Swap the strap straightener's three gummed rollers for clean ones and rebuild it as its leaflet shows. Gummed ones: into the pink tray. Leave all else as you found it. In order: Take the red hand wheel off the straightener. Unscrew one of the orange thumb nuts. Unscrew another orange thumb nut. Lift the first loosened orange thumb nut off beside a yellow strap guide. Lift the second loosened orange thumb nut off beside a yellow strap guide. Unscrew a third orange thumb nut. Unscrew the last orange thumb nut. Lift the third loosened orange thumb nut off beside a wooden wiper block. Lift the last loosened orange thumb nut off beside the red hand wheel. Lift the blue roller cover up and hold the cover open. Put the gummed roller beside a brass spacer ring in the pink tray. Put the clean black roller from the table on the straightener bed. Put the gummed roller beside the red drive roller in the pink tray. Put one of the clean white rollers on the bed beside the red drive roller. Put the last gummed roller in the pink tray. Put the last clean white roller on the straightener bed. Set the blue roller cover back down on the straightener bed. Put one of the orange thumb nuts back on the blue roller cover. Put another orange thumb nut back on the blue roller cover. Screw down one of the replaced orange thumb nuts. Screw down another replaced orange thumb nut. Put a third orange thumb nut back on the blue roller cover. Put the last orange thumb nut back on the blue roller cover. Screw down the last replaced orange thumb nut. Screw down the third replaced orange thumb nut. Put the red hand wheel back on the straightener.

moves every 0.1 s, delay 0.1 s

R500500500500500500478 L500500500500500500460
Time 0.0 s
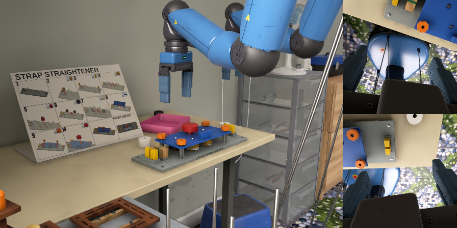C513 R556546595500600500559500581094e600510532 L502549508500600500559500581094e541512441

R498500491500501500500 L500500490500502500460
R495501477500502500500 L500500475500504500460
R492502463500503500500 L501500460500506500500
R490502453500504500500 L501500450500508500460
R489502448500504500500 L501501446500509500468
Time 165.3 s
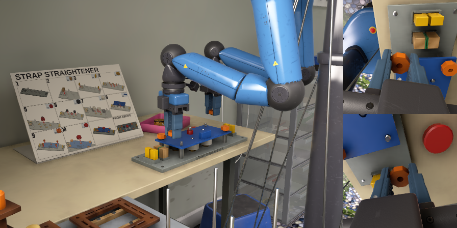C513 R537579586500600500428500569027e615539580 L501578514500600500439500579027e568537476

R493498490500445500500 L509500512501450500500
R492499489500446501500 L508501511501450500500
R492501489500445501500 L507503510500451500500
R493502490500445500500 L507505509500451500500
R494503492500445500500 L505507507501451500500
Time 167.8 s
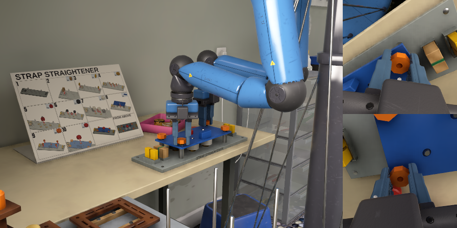C513 R530587577500600500423500436027e609540582 L507587522500600500400500507027e567537471

R501502501500556500500 L500501500500556500500
R501502501500556500500 L500501500500556500500
R501502501500556500500 L500501500500556500500
R501502501500556500500 L500501500500556500500
R501502501500556500500 L500501500500555500500
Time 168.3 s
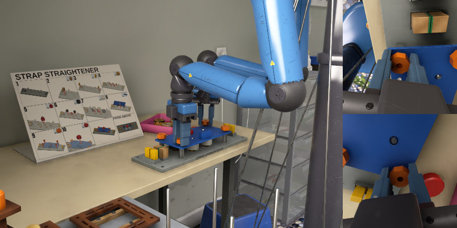C513 R530587577500600500406500535027e610540582 L507587522500600500457500590027e567537471

R501502501500556500500 L500501500500556500500
R501502500499556500500 L501501500500556500500
R501502500499556500500 L501501499500556500500
R501502500500556500500 L500501499500556500500
R501502500500556500500 L500501499500556500500
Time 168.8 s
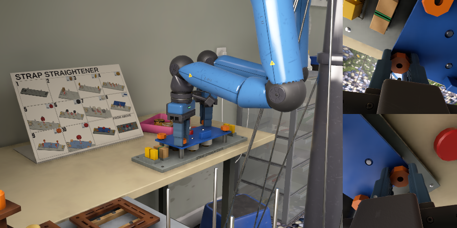C513 R530587577500600500485500599027e610540582 L507587522500600500557500582027e567537471

R501502500499556500500 L500501499500555500500
R501502500499556500500 L500501499500555500500
R501502500500556500500 L500501499500556500500
R501502500500555500500 L500501499500556500500
R501502500499555500500 L499501499500556500500
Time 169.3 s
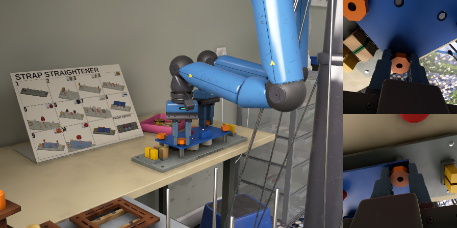C513 R530587577500600500578500562027e609540582 L507587522500600500600500491027e567537471

R501502500499556500500 L499501499500556500500
R501502500500556500500 L499501499500555500500
R500502500500556500500 L499501499500556500500
R500502500499556500500 L499501499500556500500
R500502500500556500500 L499501499500556500500
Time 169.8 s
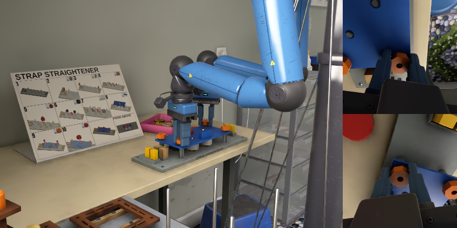C513 R530587577500600500593500463027e609540582 L507587522500600500542500409027e567537471

R500502500500556500500 L499501499500555500500
R500502500500556500500 L499501500501556500500
R500502500500545500500 L499501500501545500500
R500502500500523500500 L499501500501523500500
R500502500500507500500
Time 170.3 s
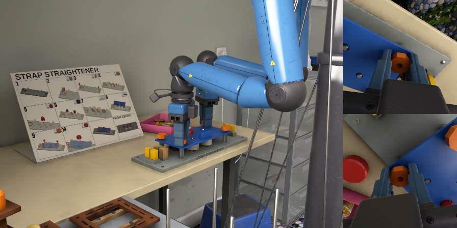C513 R530587577500600500527500404027e609540582 L507587522500600500453500412027e567537471

hold
hold
R499500500 L499500500500500500500
hold
hold
hold
R500500500 L500500500
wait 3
R500500500500500500512 L500500500500500500512
hold
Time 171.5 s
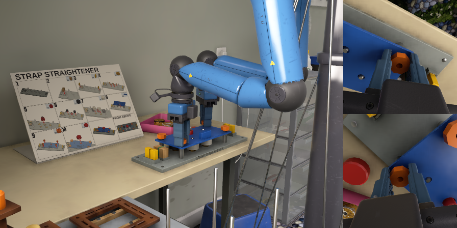C513 R530587577500600500525500403027e609540582 L507587522500600500452500413027e567537471

hold
hold
hold
hold
R500500500500496500500 L500500500500496500500
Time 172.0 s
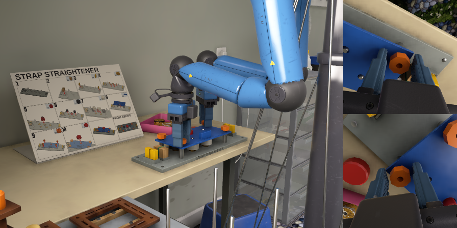C513 R530587577500600500525500403039e609540582 L507587522500600500452500413039e567537471

R500500500500476500500 L500500500500477500500
R501500500500455500500 L499499500500456500500
R501500500500446500500 L499499500500446500500
R500500500500444500500 L500500500500444500500
R500500500500444500500 L500500500500444500500
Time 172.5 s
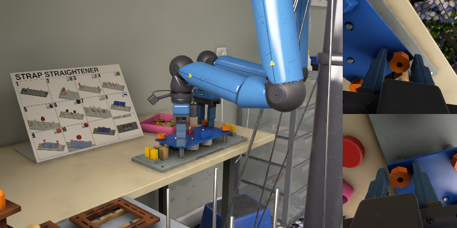C513 R531587577500600500573500432039e610540582 L506587522500600500505500400039e567537471

R500500500500444500500 L500500500500443500500
R500500500500444500500 L500500500500443500500
R500500500500444500500 L500500500500444500500
R501500500500444500500 L500500500500444500500
R501499500500444500500 L501500500500444500500
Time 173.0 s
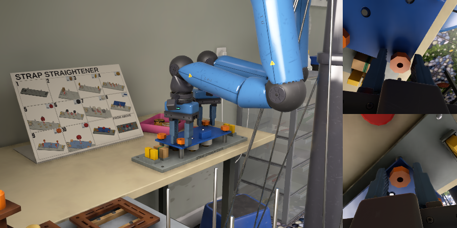C513 R530587577500600500595500531039e610540582 L506587522500600500590500457039e567537471

R500499500500444500500 L501499500500444500500
R500500500500444500500 L500499500500444500500
R500500500500444500500 L500500500500444499500
R500500500500443500500 L500500500500444499500
R500500500500443500500 L500500500500444500500
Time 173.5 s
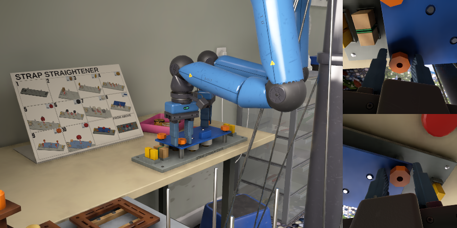C513 R531587577500600500518500598039e610540582 L507587522500600500581500559039e567537471

R500500500500444500500 L500500500500444500500
R500500500501444500500 L500500500500444500500
R500500500501444500500 L500500500500443500500
R500500500500444500500 L500500500500444500500
R500500500500444500500 L500500500500444500500
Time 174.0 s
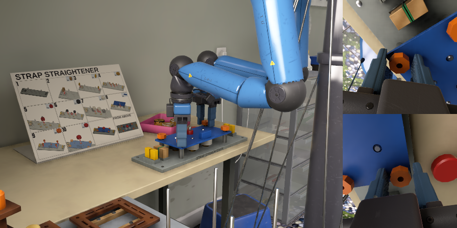C513 R531587577500600500422500563039e610540582 L507587522500600500487500599039e567537471

R500499500500444500500 L500500500500444500500
R500499500500448500500 L500499500500448500500
R500500500500468500500 L500499500500468500500
R500500500500489500500 L500500500500488500500
hold
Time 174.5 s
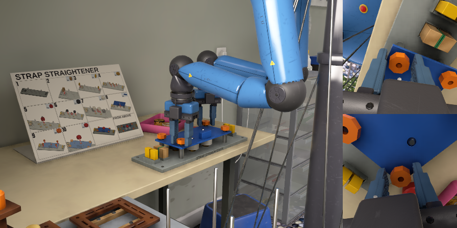C513 R531587577500600500403500477039e610540582 L506587522500600500414500550039e567537471

hold
R500500500500500500461 L500500500500501500461
hold
hold
hold
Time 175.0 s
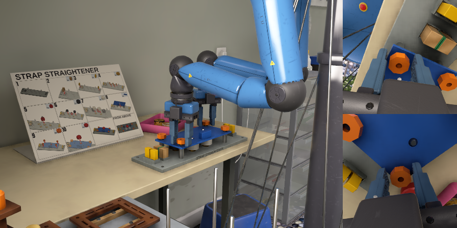C513 R531587577500600500403500475030e609540582 L506587522500600500413500549039e567537471

R501500500500500500500
hold
R501500500500504500500 L500499500500504500500
R501500500500524500500 L500499500500524500500
R501500500500545500500 L500499500501545500500
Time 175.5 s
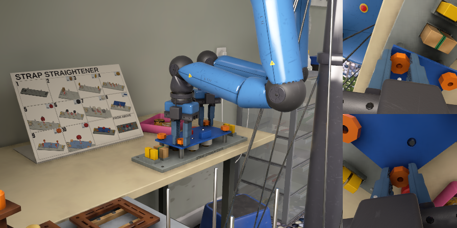C513 R530587577500600500402500482027e610540582 L507587522500600500417500555027e567537471

R501500500500554500500 L500499500501554500500
R501500500500556500500 L500499500500556500500
R501500501500556500500 L500499500500556500500
R501500501500556500500 L500499500501556500500
R501500501500556500500 L500499500501556500500
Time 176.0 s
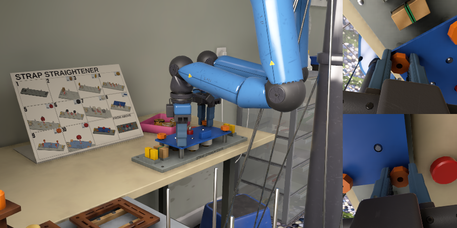C513 R530587577500600500434500575027e610540582 L506587522500600500504500600027e567537471

R501500500500556500500 L500499500501556500500
R501500500500557500500 L500499500501556500500
R501500500500557500500 L500499499501556500500
R501500501500556500500 L500499499501556500500
R501500501500556500500 L500499499500557500500
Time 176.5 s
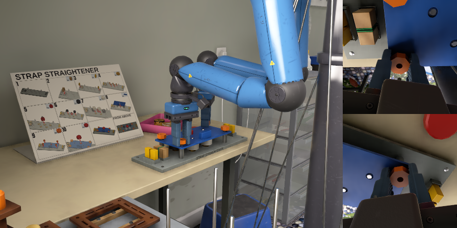C513 R530587577500600500534500594027e610540582 L507588522500600500589500545027e567537471

R501500501500556500500 L500499499500557500500
R501500501500557500500 L500499499500556500500
R501500501500557500500 L500499499500556500500
R501500500500556500500 L499499499500556500500
R501500500500556500500 L499499499500556500500
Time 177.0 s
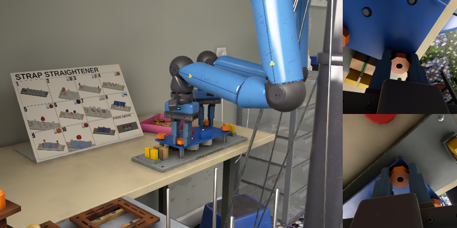C513 R530587577500600500599500515027e609540582 L507588522500600500582500443027e567537471

R501500500500556500500 L499499499501556500500
R501500500500556500500 L499499499501556500500
R501500501500557500500 L499499500501557501500
R501500501500557500500 L499499500501557501500
R501500500500552500500 L499499500501552500500
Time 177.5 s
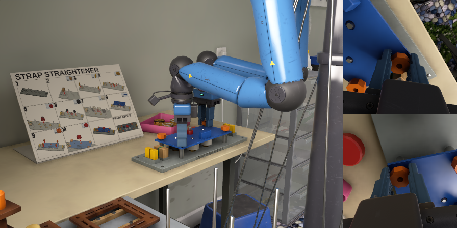C513 R530588577500600500560500420027e609540582 L507588522500600500489500401027e567537471

R501500500500532500500 L499499500501532500500
R501500500500512500500 L499499500501511500500
L499499500501502500500
hold
hold
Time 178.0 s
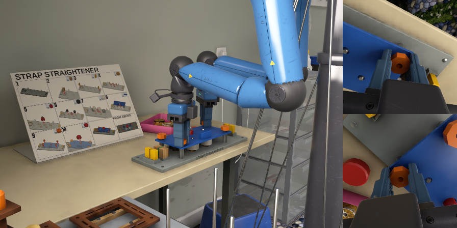C513 R530588577500600500524500403027e609540582 L507588522500600500451500413027e567537471

L500500500500500500500
hold
hold
hold
L500500500500500500500
hold
hold
hold
R501500500500499500512 L500500500500500500512
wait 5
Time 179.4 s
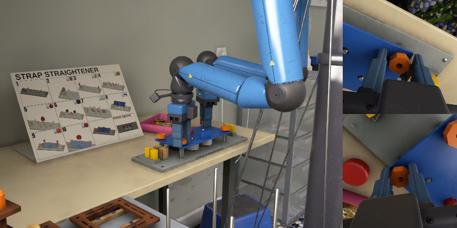C513 R530588577500600500524500403029e610540582 L507588522500600500450500413039e567537471

hold
R500499500500486500500 L500499500501485500500
R499499500500464500500 L499499500501463500500
R499500500500450500500 L499500500500449500500
R500500500500445500500 L500500500500445500500
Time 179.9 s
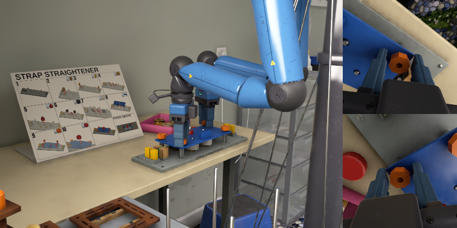C513 R531587577500600500548500413039e610540582 L507588522500600501475501403039e568537471

R500500500500444500500 L500499500500444500500
R500500500500444500500 L500499500500444500500
R500500500500444500500 L500500500500444500500
R500499500500443500500 L500500500500444499500
R500499500500444500500 L500500500500444499500
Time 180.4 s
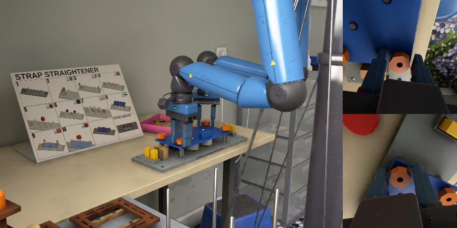C513 R530588577500600500600500500039e610540582 L506587522500600501572501431039e568537471

R500500500500444500500 L500500500500444500500
R501500500500444500500 L500500500499444500500
R501500500500444500500 L500500500500444499500
R500500500500444500500 L500500500500444500500
R500500500500444500500 L501500500500444500500
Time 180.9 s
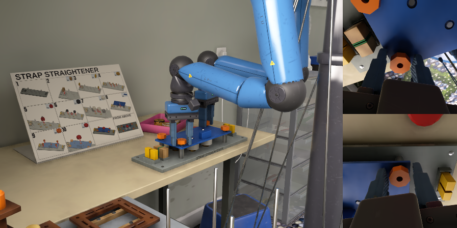C513 R531587577500600500548500588039e610540582 L506588522500600500595500530039e568537471

R500500500500444500500 L501499500500444500500
R500500500500444500500 L500499500500444500500
R500500500500444500500 L500500500500444500500
R500499500501444500500 L500500500500444500500
R500499500501444500500 L500500500500444500500
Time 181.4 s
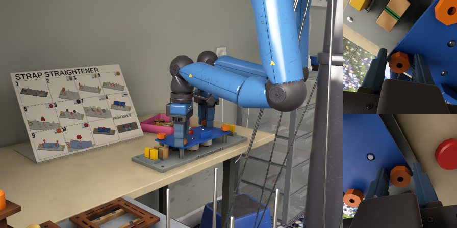C513 R531588577500600499446500584039e610540582 L507587522500600500519500598039e568537471

R500500500500444500500 L500500500501444500500
R500500500500444500500 L500500500501444500500
R500500500500444500500 L500499500500444499500
R500500500500456500500 L500499500500456499500
R500500500500479500500 L500500500500479500500
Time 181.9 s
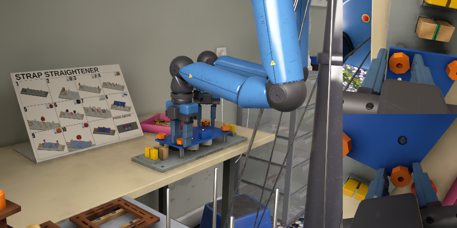C513 R531588577500600500400500493039e610540582 L507587522500600500423500564039e568537471

hold
hold
R500499500500500500461 L500500500500500500461
hold
hold
hold
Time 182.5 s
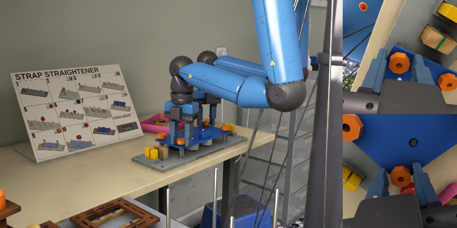C513 R531587577500600500403500475039e610540582 L507588522500600500413500548033e568537471

hold
hold
R501500500500504500500 L500500500500504500500
R501500500500524500500 L500500500500524500500
R501500500500545500500 L500500500500545500500
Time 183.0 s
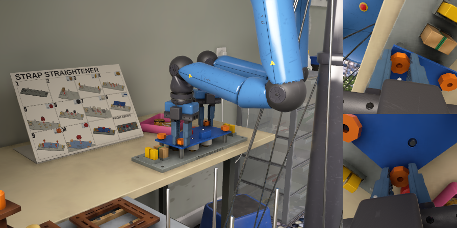C513 R530587577500600500403500477027e610540582 L507588522500600500414500551027e568537471

R501500500500555500500 L500500500500554500500
R501500500500557500500 L500500500500556500500
R501500500500556500500 L500500500501556500500
R501500501500556500500 L500500500501556500500
R501500501500557500500 L500500500501556500500
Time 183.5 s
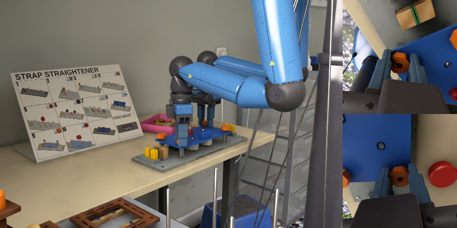C513 R530587577500600500426500567027e610540582 L507588522501600500493500600027e567537471

R501500500500557500500 L500500500501556500500
R501500500500557500500 L500500500501557500500
R501500500500557500500 L500500500501557500500
R501500500500557500500 L500500500501556500500
R501500500499557500500 L500500499501556500500
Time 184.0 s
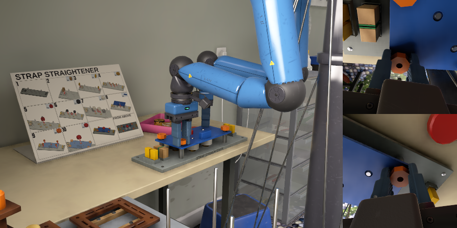C513 R530588577500600500524500597027e610540582 L507588522500600500584500554027e567537471

R501500500499556500500 L500500499501556500500
R501500500500556500500 L500500499501556500500
R501500500500557500500 L500500499500556500500
R501500500499557500500 L500500499500557500500
R501500500500557500500 L499500499500556500500
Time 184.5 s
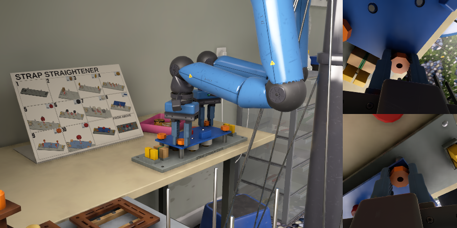C513 R530588577500600500597500526027e609540582 L507588522500600500588500452027e568537471

R501500500500557500500 L499500499500556500500
R501500500500557500500 L499500500500556500500
R501500500500556500500 L499500500500556500500
R501500500500557500500 L499500500500556500500
R501500500500553500500 L499500500500552500500
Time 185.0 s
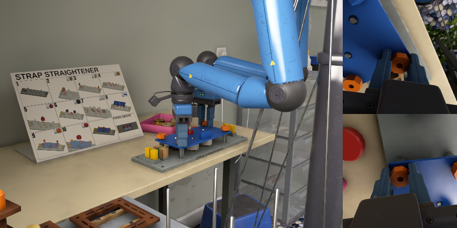C513 R530588577500600500569500428027e609540582 L507588522500600500500500400027e568537471

R501500500500533500500 L499500500500533500500
R501500500500512500500 L499500500500512500500
hold
hold
L500500500500500500500
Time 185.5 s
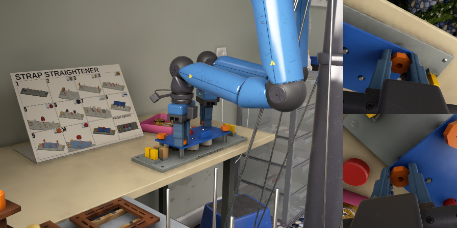C513 R530588577500600500525500403027e609540582 L507588522500600500451500413027e568537471

hold
hold
hold
L500500500500500500500
hold
hold
hold
R501500500500500500512 L500500500500500500512
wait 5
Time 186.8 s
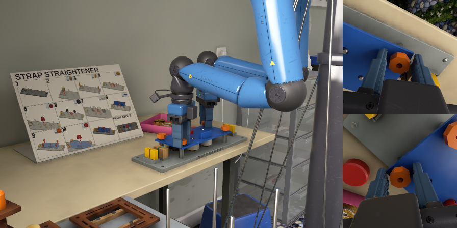C513 R531588577500600500525500403039e610540582 L507588522500600500450500413039e568537471

hold
R500500500500486500500 L500499500500485500500
R500500500500464500500 L499499500500463500500
R500500500500450500500 L499500500500449500500
R500500500500445500500 L500500500500445500500
R500500500500444500500 L500500500500444500500
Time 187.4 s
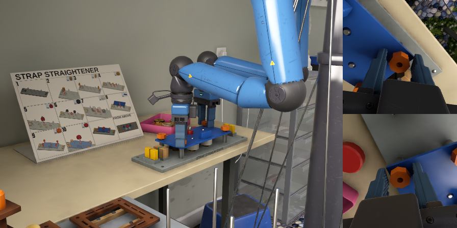C513 R531588577500600500565500424039e610540582 L506588522500600500495500400039e567537471

R500500500500444500500 L500500500500444500500
R500500500500444500500 L500500500500444500500
R500499500500444500500 L501500500500444500500
R500499500500444500500 L501500500500444500500
R500500500500443500500 L500499500500444499500
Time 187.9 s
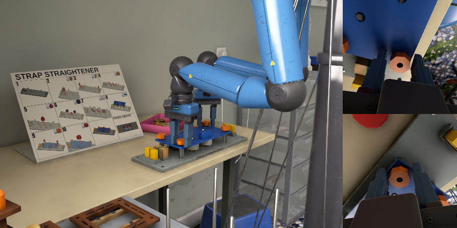C513 R531588577500600500598500521039e610540582 L507588522500600500585500448039e568537471

R500500500500444500500 L500499500500444499500
R500500500500444500500 L500500500500444500500
R500500500500444500500 L500500500500444500500
R500500500500444500500 L500500500500444500500
R500500500500444500500 L500500500500444500500
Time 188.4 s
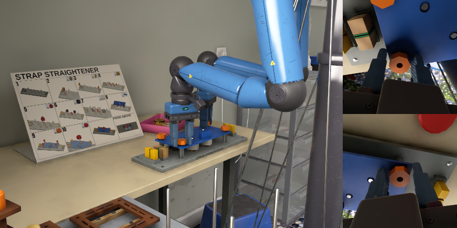C513 R531588577500600500528500596039e610540582 L507588522500600500587500550039e568537471

R500499500500444500500 L500500500500444500500
R500499500500444500500 L500500500500444499500
R500500500501444500500 L500500500500444499500
R500500500501444500500 L500499500500444500500
R500500500500444500500 L500499500500444500500
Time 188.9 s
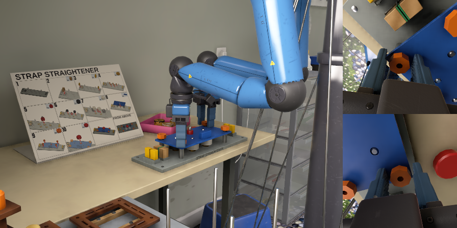C513 R531588577500600500430500571039e610540582 L507588522501600500498500600039e567537471

R500500500500444500500 L500500500500444500500
R500500500500443500500 L500500500500443500500
R500500500500456500500 L500500500500456500500
R500500500500480500500 L500500500500479500500
R500499500500495500500
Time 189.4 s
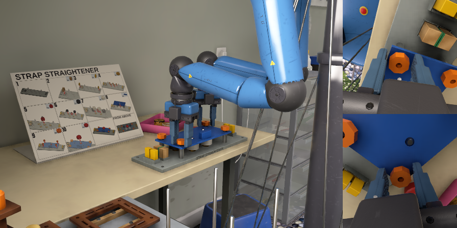C513 R531588577500600500402500479039e610540582 L506588522500600500415500552039e568537471

hold
hold
R500500500500501500461 L500500500500501500461
hold
L500499500500500500500
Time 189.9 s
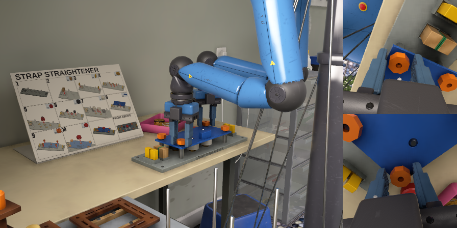C513 R531588577500600500403500475039e609540582 L506588522500600500413500549039e568537471

hold
L500499500
hold
hold
hold
R501500500500512500500 L500499500500512500500
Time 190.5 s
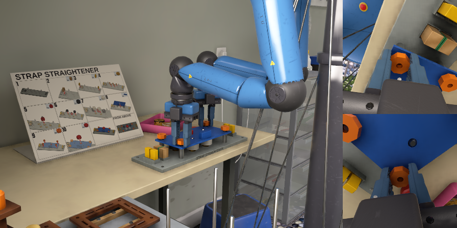C513 R530588577500600500403500475027e610540582 L507588522500600500413500549027e568537471

R501500500500533500500 L500499500500533500500
R501500500500547500500 L500499500500548500500
R501500500500552500500 L500499500500552500500
R501500500500553500500 L500499500500552500500
R501500500500553500500 L500499500501552500500
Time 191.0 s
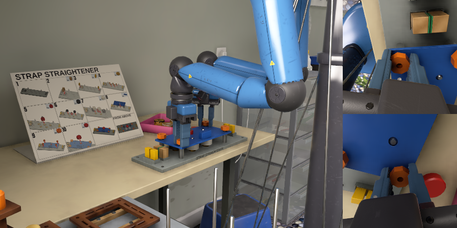C513 R530588577500600500407500537027e610540582 L507588522500600500459500591027e567537471

R501500500500553500500 L500499500501553500500
R501500500500552500500 L500499500500553500500
R501500501500552500500 L500499500501553500500
R501500501500553500500 L500499500501553500500
R501500500500553500500 L500499500501553500500
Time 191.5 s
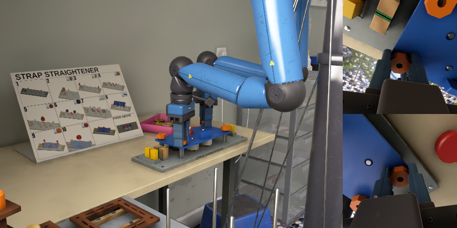C513 R530588577500600500481500598027e610540582 L507588522500600500554500584027e567537471

R501500500500553500500 L500499500501552500500
R501500500500553500500 L500499499501552500500
R501500500500553500500 L500499499501553500500
R501500500500552500500 L500499499501553500500
R501500501500552500500 L500499499500553500500
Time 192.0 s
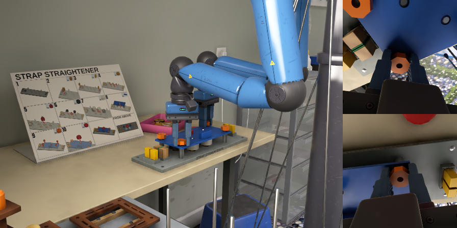C513 R530588577500600500573500568027e610540582 L507588522500600500600500499027e568537471

R501500501500553500500 L500499499500553500500
R501500500500553500500 L499499499500552500500
R501500500500553500500 L499499499500552500500
R501500500500553500500 L499499499500553500500
R501500500500541500500 L499499500500541500500
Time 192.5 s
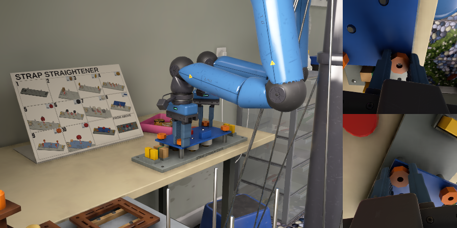C513 R530588577500600500597500475027e609540582 L507588522500600500554500416027e568537471

R501500500500520500500 L499499500500520500500
hold
hold
L500500500500500500500
hold
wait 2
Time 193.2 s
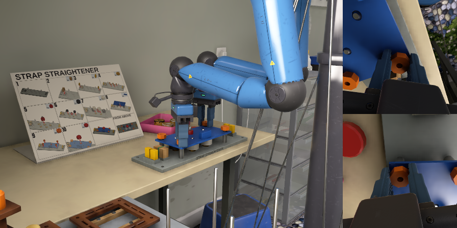C513 R530588577500600500582500442027e610540582 L507588522500600500520500402027e567537471

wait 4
R501500500500500500540 L500500500500500500515
R501500500500500500540
R501500500500500500540
R501500500500500500540
R500500500500500500537
hold
